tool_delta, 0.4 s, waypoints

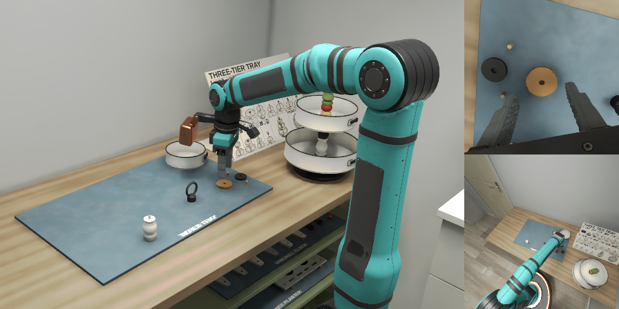R 7 681 1319, 0 100 0, -26 0 -97, 57. Camera 1497, 2 43 90, 100 -4 0

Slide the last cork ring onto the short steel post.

R501501542
